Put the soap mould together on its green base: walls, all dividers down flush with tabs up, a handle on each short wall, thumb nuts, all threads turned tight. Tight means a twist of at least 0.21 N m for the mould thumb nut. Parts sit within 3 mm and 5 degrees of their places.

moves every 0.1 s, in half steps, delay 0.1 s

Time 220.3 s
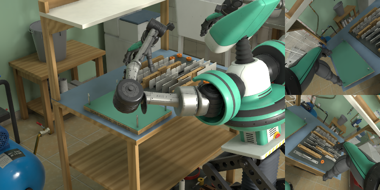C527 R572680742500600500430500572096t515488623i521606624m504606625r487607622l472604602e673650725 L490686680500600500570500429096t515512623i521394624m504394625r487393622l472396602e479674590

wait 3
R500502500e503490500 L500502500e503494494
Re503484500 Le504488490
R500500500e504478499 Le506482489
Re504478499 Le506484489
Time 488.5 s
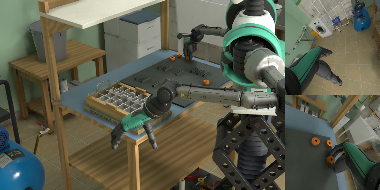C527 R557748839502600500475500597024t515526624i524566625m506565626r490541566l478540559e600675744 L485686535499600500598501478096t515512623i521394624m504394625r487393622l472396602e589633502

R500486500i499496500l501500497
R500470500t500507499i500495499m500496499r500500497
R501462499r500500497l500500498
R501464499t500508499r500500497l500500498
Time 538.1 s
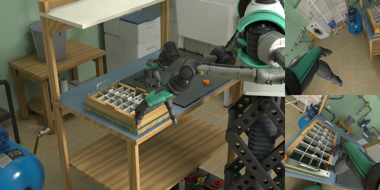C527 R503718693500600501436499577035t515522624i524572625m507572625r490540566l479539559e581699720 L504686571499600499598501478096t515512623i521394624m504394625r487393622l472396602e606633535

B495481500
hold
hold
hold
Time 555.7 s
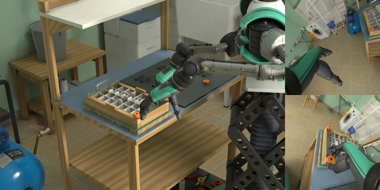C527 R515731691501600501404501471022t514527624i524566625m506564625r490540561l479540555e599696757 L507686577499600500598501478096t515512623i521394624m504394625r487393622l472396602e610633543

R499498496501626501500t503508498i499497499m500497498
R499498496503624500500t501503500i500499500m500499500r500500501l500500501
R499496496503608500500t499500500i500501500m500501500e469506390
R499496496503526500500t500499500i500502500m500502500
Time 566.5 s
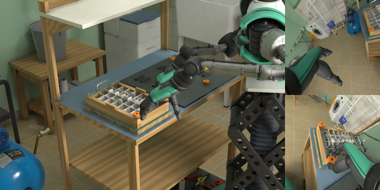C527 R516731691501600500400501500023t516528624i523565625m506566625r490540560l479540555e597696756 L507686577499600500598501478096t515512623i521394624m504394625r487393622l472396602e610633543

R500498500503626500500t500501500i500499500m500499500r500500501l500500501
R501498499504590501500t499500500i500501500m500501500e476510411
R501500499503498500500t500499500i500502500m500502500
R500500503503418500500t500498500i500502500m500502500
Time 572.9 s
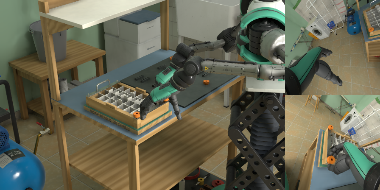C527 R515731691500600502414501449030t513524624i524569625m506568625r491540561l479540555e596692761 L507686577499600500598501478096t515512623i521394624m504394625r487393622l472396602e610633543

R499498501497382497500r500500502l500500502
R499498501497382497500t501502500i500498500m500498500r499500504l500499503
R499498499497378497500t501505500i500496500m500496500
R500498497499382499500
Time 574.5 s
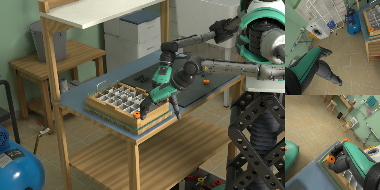C527 R515732691501600502453502412022t513528624i524565625m506565624r490541559l478540553e586683766 L507686577499600500598501478096t515512623i521394624m504394625r487393622l472396602e610633543

R500498497501620501500t504516496r500501498
R500498497500622503500
R499498499500626503500
R499498499501626501500t505516495i498493498r500501499l500501499
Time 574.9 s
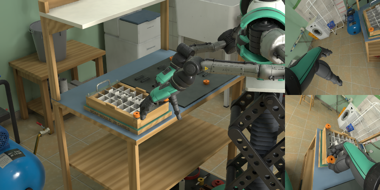C527 R516731691501600500403501477022t513528624i524565625m507565624r490542557l478541551e596694760 L507686577499600500598501478096t515512623i521394624m504394625r487393622l472396602e610633543

R499498499503626500500t503510498i499496499m500496499
R499498499503626500500t500502500i500499500m500499500r500499500l500500501
R500498497503590500500t499500500i501501500m500501500r500499501l500499501
R500498497503498500500t500499500i500502500m500502500
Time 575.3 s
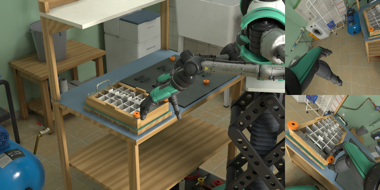C527 R516731691500600499420501560024t512526625i524565625m507565625r490541556l478541551e596703736 L507686577499600500598501478096t515512623i521394624m504394625r487393622l472396602e610633543

R500500500503418500500t501499500i500502500m500502500e512488582
R500500503503382500500t501498500i500503500m500502500
R500500503500374500500i500502500
R500500500499374499500t500498500
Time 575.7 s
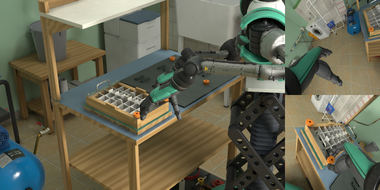C527 R515731690501600502401501510029t513524625i524568625m507568625r490541557l478541552e597701745 L507686577499600500598501478096t515512623i521394624m504394625r487393622l472396602e610633543

R500498500497376500500r500500501l501500501
R500498500497378500500t501500500r500500502l500500503
R500498503497380500500i500501500m500501500r500499506l500499503
R497498503497382500500t502501500r500499504
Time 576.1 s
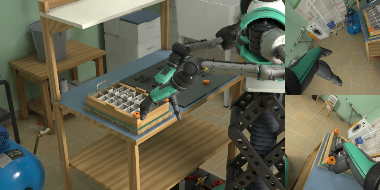C527 R516732690501600502429502430031t513523625i524569625m507569625r490541559l478541554e594690763 L507686577499600500598501478096t515512623i521394624m504394625r487393622l472396602e610633543

R497498503496382499500t501505500i499497500m500497500r500499506l501499505
R497498500497380497500t501506500i499495500m500495500r500500504l501499505
R500498497497398500500t500506500
R500498497497482500500t500500499i500501500m500495500
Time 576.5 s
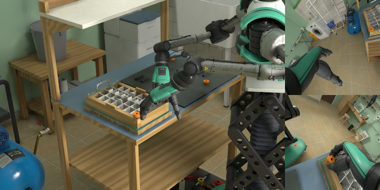C527 R515732691500600502503502400025t516526625i524567625m507566625r490540566l479539559e581682763 L507686577499600499598501478096t515512623i521394624m504394625r487393622l472396602e610633543

R500498500500568500500t499508498i500498499m500499499
R503500503501612499500t500515496i499495498m499497498r500500497l501500497
R503500500500618500500t502518495i499492498m499495497
R503498497499618501500t505516496m500493498r500500497
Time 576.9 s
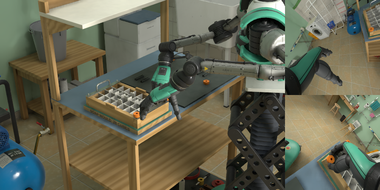C527 R515732691501600502460502408022t513528624i523566625m506565625r490540564l479539558e585683765 L507686577499600500598501478096t515512623i521394624m504394625r487393622l472396602e610633543

R501498496499618501500r500500497l501500497
R501498496500620500500t506515496e539560446
R501498496501624501500m499494497r500500497l500500498
R501498496501626501500r500500497l500500498
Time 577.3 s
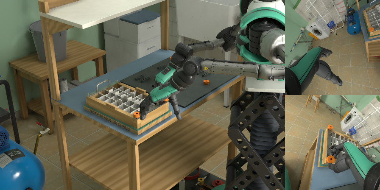C527 R515731691501600500405501469022t513528624i524565625m507564625r491540561l480539555e595691762 L507686577499600500598501478096t515512623i521394624m504394625r487393622l472396602e610633543

R499498496501626501500t504513497i499494499m500495498
R499498496503626500500t502505499i500498500m500498500r500500501l501500500e476532377
R499498496504614499500t500500499i500501500m501501501l500500501
R499498496503536500500t500499500i500502500m500501500
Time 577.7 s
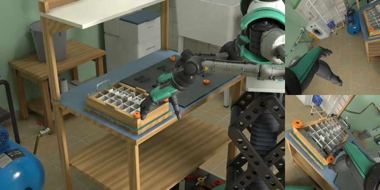C527 R516731691500600500416501554023t513527624i524566625m506564625r491540559l479539554e596702741 L507686577499600499598501478096t515512623i521394624m504394625r487393622l472396602e610633543

R499500496503444500500t501499500i500502500m500502500l500500501
R500500500503390500500t501499500i500503500m500502499e517478607
R501500501500378500500t501498500m500502500
R500498503499376499500i500501500
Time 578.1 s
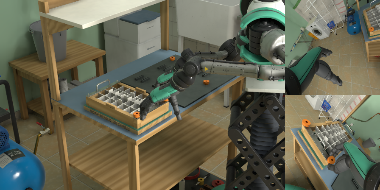C527 R515731690500600501402500518029t513524624i524568625m506567625r491540560l479539555e596701744 L507686577499600500598501478096t515512623i521394624m504394625r487393622l472396602e610633543

R500500500499376499500m500501500
R499498499497378500500t501500500m500501500r500500502l500500502
R499498501497380500500m500501500
R499498504497382500500t501500500m500501500r500500502
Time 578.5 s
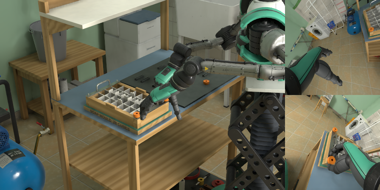C527 R516732690501600502423502437031t514523624i524569625m506569625r491540562l479539556e594690763 L507686577499600500598501478096t515512623i521394624m504394625r487393622l472396602e610633543

R497498503497382500500t501502500i500499500m500499500r499500504l500500503
R497498500497380497500t501506500i500495500m500495500l500500503
R499498499497378497500
R500496497496410499500t500505500i500495500m500495500
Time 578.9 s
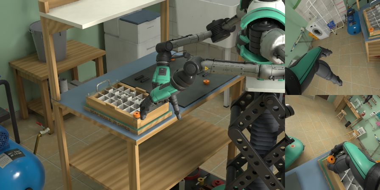C527 R515732691500600502495502400025t515526625i524567626m506566625r490540566l479539559e582681764 L507686577499600499598501478096t515512623i521394624m504394625r487393622l472396602e610633543

R500498497499456499500t500504499i500498499m500499499
R501498499t500511497i499496499m500498499r500501498l500500498
R501498499500498500500t500517495i499494498m500495498r500500497l501500497
R501498499t500517495i499493498m500494498r500500497
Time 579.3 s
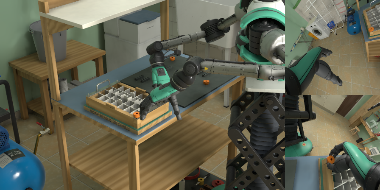C527 R515732691500600501525501403023t516527625i524565625m506565625r490540565l478539558e574679759 L507686577499600500598501478096t515512623i521394624m504394625r487393622l472396602e610633543

R501498499500534500500t500517495i499492498m500493498r500500497l501501497
R501498499500582500500r500500497
R501498499500612500500r500500497l500500498
R501498499499618501500r500501497l500500498e576534528
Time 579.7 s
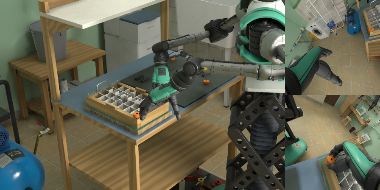C527 R515732691500600502499502400022t515528624i524565625m507564625r490540561l479540555e580681763 L506687577499600500598500478096t515512623i521394624m504394625r487393622l472396602e610633543

R500498500499618501500e572548501
R500500500500618500500t503517495r500501498l500501498
R499500499501620501500
R499500499501622501500m499493497r500501498l500501498
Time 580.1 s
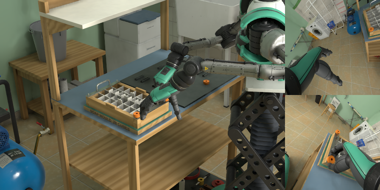C527 R516732691501600500419501442022t513528624i524565625m506565625r490541558l478541552e594689765 L507686577499600500598501478096t515512623i521394624m504394625r487393622l472396602e610633543

R500498500501626501500
R500498500503626500500
R499500499503626500500t502508498i499496499m500496499
R499498499501626499500t499500500i500499500m501500500r500500501l500500501
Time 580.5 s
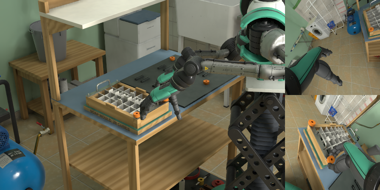C527 R516731691500600500403500526022t514528624i524565625m506564625r490542556l478541551e598700748 L507686577499600500598501478096t515512623i521394624m504394625r487393622l472396602e610633543

R500498500501572499500t500499500i500501500m501501500
R500500500504478499500t501499500i500502500m500502500e497496523
R501502501504406499500t501499500i500503500m500502500
R503500503501380499500t500498500i500503500m500502500
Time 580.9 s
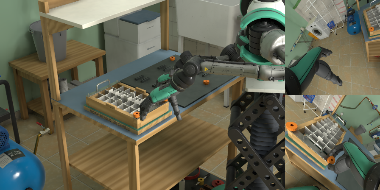C527 R515731690500600501412500547026t513525624i524566625m506567625r490542557l478541552e596703735 L506687576499600500598501478096t515512623i521394624m504394625r487393622l472396602e610633543

R501498501500374500500t500498500i500503500m500502500e506456616
R500500500500374500500m500502500
R500500500500376500500t501500500r500500503l500500501
R500500500499380499500r500499504l501498503
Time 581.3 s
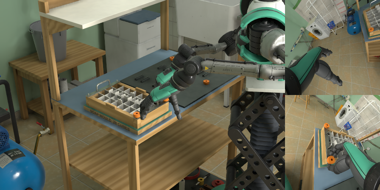C527 R516732691500600502407501462031t514523624i524569625m506569626r490542558l478541552e597695757 L507686577499600500598501478096t515512623i521394624m504394625r487393622l472396602e610633543

R499498501496382499500r500499503l501499503
R497498503496382499500t501500500r500500502l501498504
R497498503497380500500t501505500i500495500m500495500r500499505l500499505
R500498500499376499500m500494500
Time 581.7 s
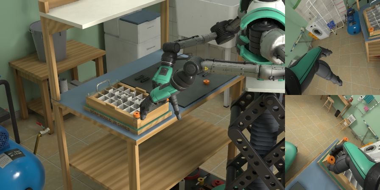C527 R515732691500600502466502406031t515524624i524569625m506570626r490541562l479539556e588684766 L507686577499600500598501478096t515512623i521394624m504394625r487393622l472396602e610633543

R500496497499412499500t500505500i500494500m500494500
R499498499499502499500t500503499i499498499m500499499
R500500500499580499500t499510497i499497498m500497498r500501499l501501499
R503500503500614500500t499517495i499495498m500495497r500500497l501500497
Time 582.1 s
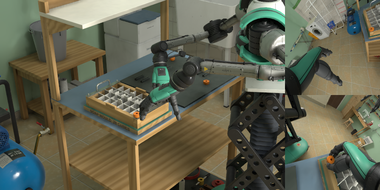C527 R515732691500600502496502400025t516526625i524565625m506565625r490540566l478539559e579681762 L506687577499600500597500478096t515512623i521394624m504394625r487393622l472396602e610633543

R503498500499618501500t501517495i499493498l501500497e567530521
R500498497499618501500t503515496m500493497r500500497
R499498499500618500500i499492498r500500497l501500498
R499498499500620500500r500500497l501500498
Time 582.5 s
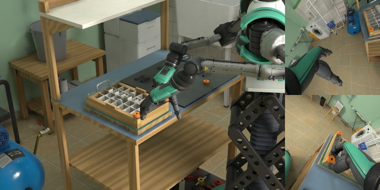C527 R516732691501600501423501436022t513528624i524565625m507566625r490540562l479539556e592687766 L507686577499600500598501478096t515512623i521394624m504394625r487393622l472396602e610633543

R499498499501624501500t504514496r500500497l500500498
R499498499501626501500r500500497l500500498
R499498499503626500500t503510498i499495499m499495499r500500498
R499498499503626500500t501503500i500499500m500499500r500500501l500500501
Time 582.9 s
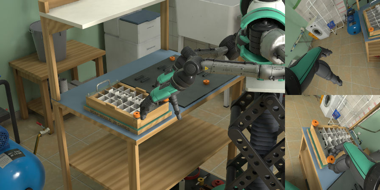C527 R516732691500600499401500517022t514528624i524564625m507565625r491540559l479539553e597698752 L507686577499600500598501478096t515512623i521394624m504394625r487393622l472396602e610633543

R500498497504604499500t499500500i500501500m500501500
R500498497504518499500t500500499i500502500m501502500
R500500500503430497500t501499500i500503500m500502500e509488571
R501502504501384499500t501498500i500503500m500502500l501500500
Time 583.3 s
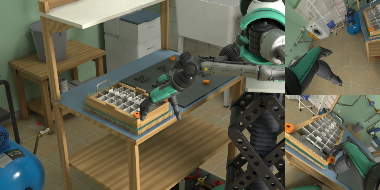C527 R515731690500600501416499554026t513526624i525566625m507567625r491540560l479539555e595703734 L506687576499600500598501478096t515512623i521394624m504394625r487393622l472396602e610633543

R501500504500376500500
R501500501500374500500e502448609
R501500499499376499500i500501500r500500502l500500502
R500500500499378499500t501500500r499501504l500500503
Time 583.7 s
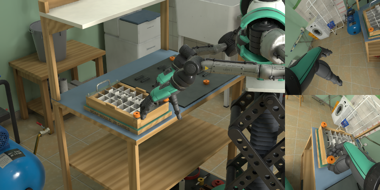C527 R516732691500600502405500470030t514524624i525568625m507569625r491540560l479539555e597696757 L507686577499600500598501478096t515512623i521394624m504394625r487393622l472396602e610633543

R499498501499380499500i499501500
R499498501499382499500m500501500r500500503l500500502
R499498501497382497500t501502500i499498500m500498500r500500503l500500502
R499498499497378497500t501505500i500496500m500495500r500500502l500500502
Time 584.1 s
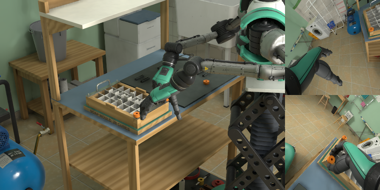C527 R516732691500600503459502409030t514524624i524569625m507569625r490540565l479539558e588684767 L507686577499600500598501478096t515512623i521394624m504394625r487393622l472396602e610633543

R499498499496380499500i500496500m500495500
R500498497496418499500t500501500i500496500m500500499
Rt499502500i500499500m500499500
Rt500508498i500497499m500496499r500500499l500500499
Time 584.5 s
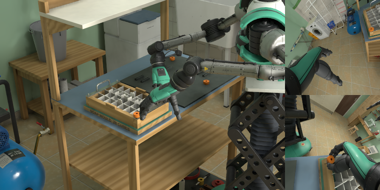C527 R515732691500600500524500403025t516526625i524566626m506566625r490540566l479539560e575679760 L506687577499600500598500478096t515512623i521394624m504394625r487393622l472396602e610633543

R503498500500498500500t500515496i499494498m499493498r500500497l501500497
R501498499t501516495i499493498m499493497
R500498497501504499500t501516495i499492498m500492497r500500497l501501497
R500498497501544499500t502516496r500500497
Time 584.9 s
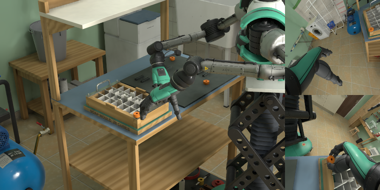C527 R515732691500600500525501403022t515528624i524566625m506564625r490540563l479539557e575679759 L507686577499600500598501478096t515512623i521394624m504394625r487393622l472396602e610633543

R501498499503590500500i499493498m500493498r500500497l500500498
R501498501501616501500r500500497l500500498
R501498499499618501500e575540521
R501500499499618501500r500501497l500501498e571554494
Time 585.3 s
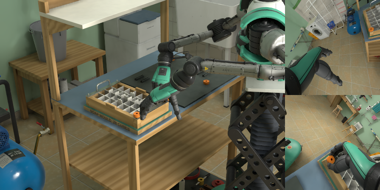C527 R515732691501600502464502407022t514528624i524565625m506564625r490540560l479540554e584681766 L507686577499600500598501478096t515512623i521394624m504394625r487393622l472396602e610633543

R500500500501620501500
R500498500501622501500
R499498499501624501500t505516495r499501499l500501498
R499498499501624501500
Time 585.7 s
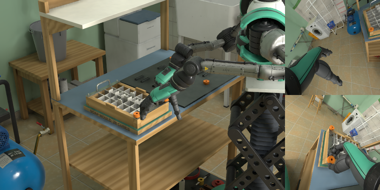C527 R516732691501600501406501465022t512528624i524565625m506564625r490541557l479541552e595692762 L507686577499600500598501478096t515512623i521394624m504394625r487393622l472396602e610634543

R500498500503624503500t507515496i499495499r500501499
R500500500500486500500t504507499i499498500m500497499l500500501e499494513
Rt502500500i500501500m500501500r500499501
Rt501499500i500501500r500499501
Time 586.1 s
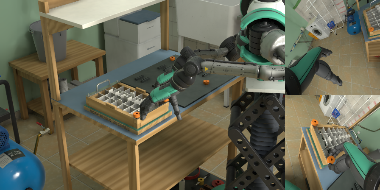C527 R515731691501600501400501495023t513527624i524565625m506564625r490542556l478542551e597699750 L507687576499600500597501478096t515512623i521394624m504394625r487393622l472396602e610634543

Rt498499500i500501500m500502500
Rt499498500i500502500m500502500
Rt500497500i500503500m500503500
Ri500502500
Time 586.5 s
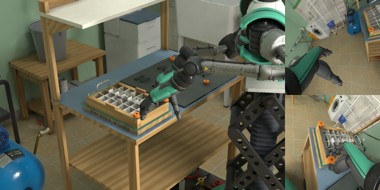C527 R515732690501600500400501491028t512524624i524567625m506567626r490541557l478542552e597697754 L507686577499600500598501478096t515512623i521394624m504394625r487393622l472396602e610634543

Rt501499500m500503500r500500502l500500501
Rt502500500r500500504l501498505
Rt502501500i500501500m500501500r500499503
Rt502501500r500500502l500499502
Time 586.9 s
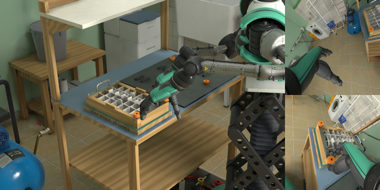C527 R515732691501600500400501491032t513523624i524569625m506570626r490541560l478540555e597697754 L507686577499600500598501478096t515512623i521394624m504394625r487393622l472396602e610634543

R500498500501500501500r500500502l500500502
R499498501t501504500i500496500m500495500r500500505l500499503
R499498501501500501500t501505500m500494500
Rt500502500i500495500m500494500
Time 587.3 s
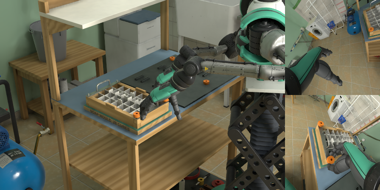C527 R515731691501600501400501491028t515525624i524567625m506567626r490540565l478539559e597697754 L507686577499600500598501478096t515512623i521394624m504394625r487393622l472396602e610634543

R500500500t500499500i500495500m500496500
Rt500505499i500499500m500498499
Rt501511498i499498499m500497498r500500497l501501498
Rt501512497i499498499l501501497
Rt501512498i499496499m500496499r500500497
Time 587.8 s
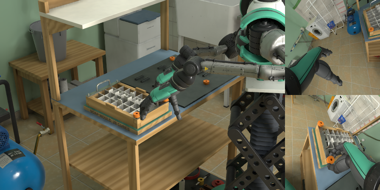C527 R515731691500600501400500491024t515526624i524565625m506564625r490540564l479539558e597697754 L507686577499600500598501478096t515512623i521394624m504394625r487393622l472396602e610634543

Rr500500497l501500498
Rt501511498i500495499m500495498r500500497l501500498
Rr500500497l500500498
Rm499495498r500500497l500500498
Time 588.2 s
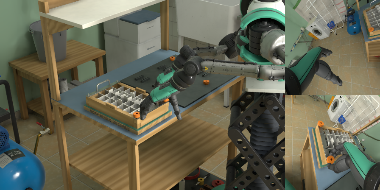C527 R515731691500600501400500491023t515526625i524565625m507564625r490540561l479540555e597697754 L507686577499600500598501478096t515512623i521394624m504394625r487393622l472396602e610634543

Rt502512497l500500498
Ri499495498r500501497l500501498
Rm500495498
R499500499500502500500t502517495i499492498m500492497r499501499l500501499
R499500499499514501500t503528490i498487496m500487495r499502500l500501500
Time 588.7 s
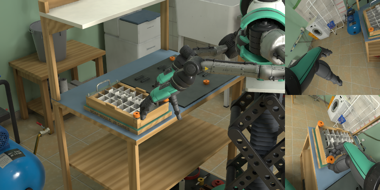C527 R515732691500600501400500491023t515527625i524565625m506564625r490541557l479540552e597697754 L507686577499600500598501478096t515512623i521394624m504394625r487393622l472396602e610634543

R499498499499524501500t504534486i497484494m499485493l500501500
R499498499500528500500t506534486r500501499l500501499
R499498499500530500500i498484495m499484493
R497498500500530500500t509534486
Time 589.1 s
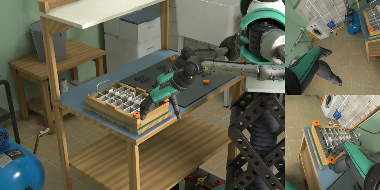C527 R515732691500600501400500506021t511528624i523563625m505563625r490543557l478542551e597699751 L507686577499600500598501478096t515512623i521394624m504394625r487393622l472396602e610634543

R499498499500530500500
R499498499500530500500
R497498497501530501500t513532488i496487495
R497498497501532501500t514530489m500485494
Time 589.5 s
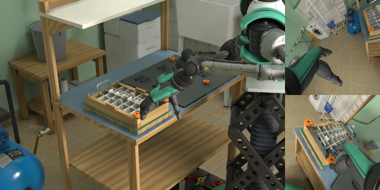C527 R515731690500600500404500527019t508528624i525562625m506563625r490543556l478542551e597701745 L507686577499600500598501478096t515512623i521394624m504394625r487393622l472396602e610634543

R499498499500532500500t515529490i497488496m500486494
R499498501500530500500t515529490i497489496
R499498501500528500500t515528490
R499498501500522500500t515527490i497490496
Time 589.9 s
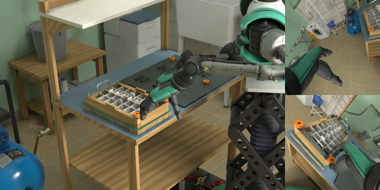C527 R515731690500600501411499546020t510528624i524561625m506564626r490543556l478542551e596703739 L507686577499600500598501478096t515512623i521394624m504394625r487393622l472396602e610634543

R499498501500516500500
R499498501500512500500t515528490
R500498500500512500500t515529489i498489496
R500498500500512500500
